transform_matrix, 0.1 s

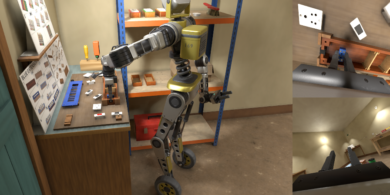R -292 -202 781, -84 22 49, 12 97 -22, 40. L 306 344 890, 0 0 -100, 60 -80 0, 17. Base. Camera -440 1300 1504, 41 -78 -47, -88 -47 -1
right matrix: 0.524 0.120 -0.843 -0.292 0.129 0.967 0.218 -0.202 0.842 -0.223 0.491 0.781; gripper: 0.040
left matrix: 0.801 0.598 0.000 0.306 0.598 -0.801 -0.002 0.344 -0.001 0.001 -1.000 0.890; gripper: 0.017
base: 0.000 0.000 0.000

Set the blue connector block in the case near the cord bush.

right matrix: 0.524 0.120 -0.843 -0.292 0.129 0.967 0.218 -0.202 0.842 -0.223 0.491 0.780
left matrix: 0.800 0.600 0.000 0.306 0.600 -0.800 -0.002 0.344 -0.001 0.001 -1.000 0.890; gripper: 0.000
base: 0.000 0.000 0.001
